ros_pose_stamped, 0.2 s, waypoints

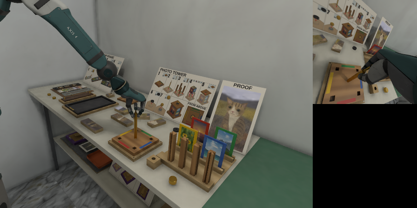R 118 -602 153, 7 0 -100, -3 -100 0, 2, tips 15 34 124, 16 58 125, 7 44 63. Base. Camera -644 -469 535, 88 -26 -39, -26 -96 5
pose: {position: {x: 0.1179, y: -0.6018, z: 0.1534}, orientation: {x: 0.999, y: -0.013, z: 0.034, w: 0.002}}
gripper: {position: 0.0022}
thumb: {thumb_x: 0.0151, thumb_y: 0.0338, thumb_z: 0.1241}
index: {index_x: 0.0159, index_y: 0.0578, index_z: 0.1251}
middle: {middle_x: 0.0065, middle_y: 0.0444, middle_z: 0.0629}
base: {forward: 0.0000, left: 0.0000, turn_left: 0.000}

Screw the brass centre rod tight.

pose: {position: {x: 0.1180, y: -0.6016, z: 0.1536}, orientation: {x: 0.999, y: -0.012, z: 0.036, w: 0.002}}
gripper: {position: 0.0070}
thumb: {thumb_x: 0.0151, thumb_y: 0.0289, thumb_z: 0.1241}
index: {index_x: 0.0169, index_y: 0.0628, index_z: 0.1250}
middle: {middle_x: 0.0065, middle_y: 0.0444, middle_z: 0.0669}
base: {forward: 0.0003, left: 0.0000, turn_left: 0.000}
